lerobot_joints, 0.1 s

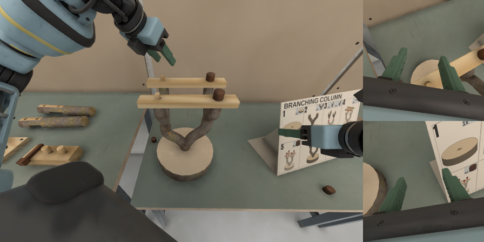R joints 99 42 -52 116 -124 77 33, 596 -136 238, 64 38 -67, 51 -86 0, 62. L joints 146 61 -78 113 -97 85 45, 554 291 393, 67 -9 -74, -14 -99 0, 54. Torso joints 317. Base. Head 29 42. Camera 215 40 504, 65 36 -67, 48 -87 0
{"right_j1.pos": 99.3, "right_j2.pos": 41.8, "right_j3.pos": -51.7, "right_j4.pos": 116.4, "right_j5.pos": -123.8, "right_j6.pos": 76.7, "right_j7.pos": 32.9, "right_grip.pos": 56, "left_j1.pos": 146.1, "left_j2.pos": 61.3, "left_j3.pos": -78.1, "left_j4.pos": 112.9, "left_j5.pos": -97.0, "left_j6.pos": 85.0, "left_j7.pos": 44.6, "left_grip.pos": 49, "t1.pos": 317.2, "forward.pos": 0.0, "left.pos": 0.0, "turn_left.pos": 0.0, "pan.pos": 29.0, "tilt.pos": 42.0}

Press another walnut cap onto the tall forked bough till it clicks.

{"right_j1.pos": 93.3, "right_j2.pos": 48.8, "right_j3.pos": -50.6, "right_j4.pos": 119.3, "right_j5.pos": -127.3, "right_j6.pos": 73.6, "right_j7.pos": 34.8, "right_grip.pos": 58, "left_j1.pos": 146.1, "left_j2.pos": 61.2, "left_j3.pos": -78.1, "left_j4.pos": 112.9, "left_j5.pos": -97.0, "left_j6.pos": 85.0, "left_j7.pos": 44.7, "left_grip.pos": 49, "t1.pos": 317.2, "forward.pos": 0.0, "left.pos": 0.0, "turn_left.pos": 0.0, "pan.pos": 29.0, "tilt.pos": 42.0}
